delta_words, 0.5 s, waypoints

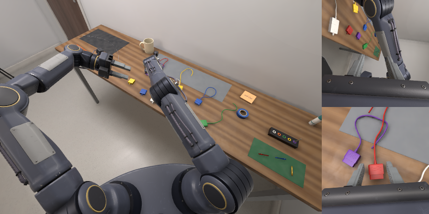R -33 671 745, 9 83 55, 99 -1 -15, 50. L -158 447 503, 92 38 -4, 38 -92 -5, 50. Camera 709, 0 82 57, 100 0 0

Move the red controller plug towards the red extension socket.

R down 21 away 1 tipaway 0 L right 0 tipaway 0
